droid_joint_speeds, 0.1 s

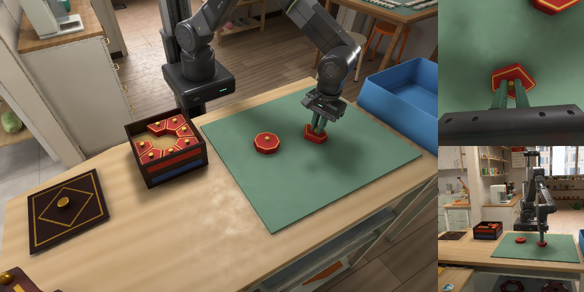R joints -23 52 71 0 57 102, 623 172 46, 0 0 -100, -98 -20 0, 13. Torso joints 473. Base. Camera 1037 -361 616, -64 28 -72, 45 89 -6

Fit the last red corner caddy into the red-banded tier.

[-0.01, -0.12, -0.03, 0.00, 0.15, 0.01, 1.00, 0.001, 0.000, 0.000, 0.00]
